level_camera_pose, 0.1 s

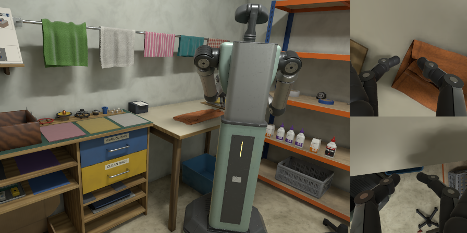R 642 455 1838, -21 94 27, 79 0 62, 27, tips 0 -24 145, 23 102 129, 0 21 146, -23 103 129. L 433 459 1910, 23 97 5, -40 14 -90, 28, tips 0 24 145, 23 -101 131, 0 -22 147, -23 -103 129. Base. Camera 1286, 2 29 96, 100 -6 0
R660614709479594527579500562027t500500500i500500500m500500500r500500500 L608615728523597505460514410028t500500500i500500500m500500500r500500500 B500500500

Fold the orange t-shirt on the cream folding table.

R661614709479594527579500562028r500501499 L608615728523597505460514410029i500498498 B500500505
